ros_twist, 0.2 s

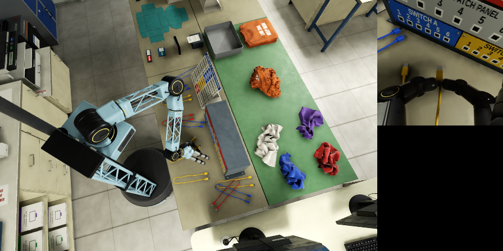R 353 -416 65, 60 -38 -70, -41 -90 14, 6, tips 0 -17 158, 30 126 155, 0 13 160, -30 126 156. Camera -26 -639 1659, 30 22 -93, 48 -88 -5

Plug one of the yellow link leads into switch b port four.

twist: {linear: {x: -0.127, y: -0.176, z: 0.039}, angular: {x: 0.14, y: -0.02, z: -0.62}}
gripper: {position: 0.000}
thumb: {thumb_x: 0.000, thumb_y: 0.000, thumb_z: 0.000}
index: {index_x: 0.000, index_y: 0.000, index_z: 0.000}
middle: {middle_x: 0.000, middle_y: 0.000, middle_z: 0.000}
ring: {ring_x: 0.000, ring_y: 0.000, ring_z: 0.000}
